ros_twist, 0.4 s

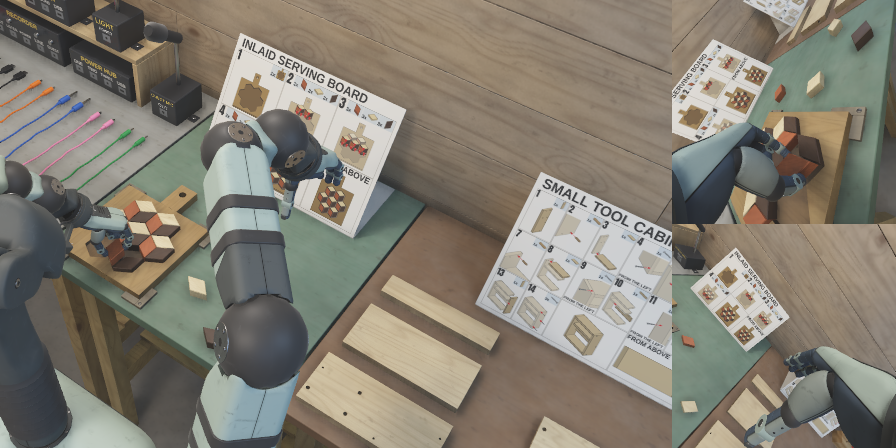R 503 -62 415, 0 0 -100, 100 0 0, 81, tips 13 -10 103, 18 89 104, 3 90 105, -11 90 102. L 459 326 55, 0 -1 -100, -87 49 0, 15, tips 13 -20 104, 13 -58 105, 5 -38 53, -9 -35 47. Base. Camera -133 -423 1145, 61 29 -73, 53 -84 10

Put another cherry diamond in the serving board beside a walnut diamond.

right_twist: {linear: {x: 0.000, y: 0.000, z: 0.000}, angular: {x: 0.00, y: 0.00, z: 0.00}}
right_gripper: {position: 0.081}
right_thumb: {thumb_x: 0.000, thumb_y: 0.000, thumb_z: 0.000}
right_index: {index_x: 0.000, index_y: 0.000, index_z: 0.000}
right_middle: {middle_x: 0.000, middle_y: 0.000, middle_z: 0.000}
right_ring: {ring_x: 0.000, ring_y: 0.000, ring_z: 0.000}
left_twist: {linear: {x: 0.004, y: 0.000, z: -0.018}, angular: {x: 0.00, y: 0.00, z: 0.00}}
left_gripper: {position: 0.000}
left_thumb: {thumb_x: 0.000, thumb_y: 0.000, thumb_z: 0.000}
left_index: {index_x: 0.000, index_y: 0.000, index_z: 0.000}
left_middle: {middle_x: 0.000, middle_y: 0.000, middle_z: 0.000}
left_ring: {ring_x: 0.000, ring_y: 0.000, ring_z: 0.000}
cmd_vel: {linear: {x: 0.000, y: 0.000}, angular: {z: 0.000}}
